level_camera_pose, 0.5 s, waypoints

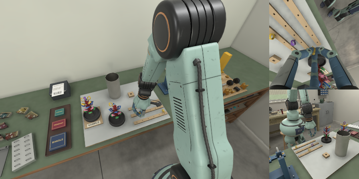R 28 646 413, -11 99 -6, -67 -12 -73, 0, tips 0 -6 146, 6 5 146, -6 5 146. Base. Camera 736, 0 73 68, 100 0 0
R507661353489599494433488427000t500500500i500500500m500500500 B500500500

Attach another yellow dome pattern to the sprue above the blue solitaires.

R481642346519596519452526416000t500508495i490492493m510493493
